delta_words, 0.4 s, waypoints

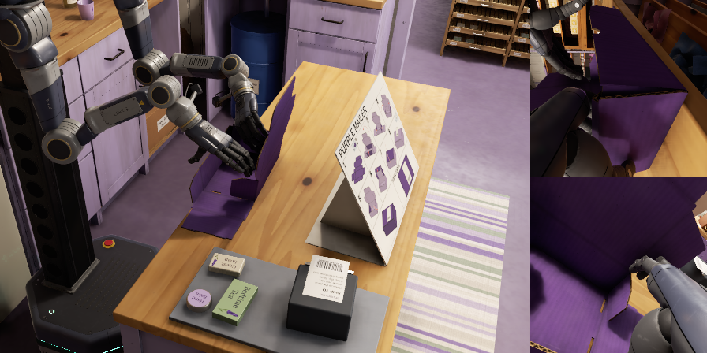R -74 836 1179, 11 99 -5, 93 -12 -35, 96, tips 15 -35 108, 21 128 109, 4 129 110, -13 129 106, -30 123 86. L 29 867 1355, 66 67 -34, 36 12 93, 42, tips 13 -22 123, 19 -82 125, 3 -75 125, -12 -73 122, -27 -75 109. Base. Camera 1810, 2 59 81, 100 -4 0

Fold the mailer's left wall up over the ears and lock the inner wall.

R right 8 down 5 near 1 tipaway 1 tipleft 2t499500501i500499501m500500500r500500500l500501499 L right 0 tipaway 0 close 2t500500500i500502500m500500500r500500500l500500500 B500500500
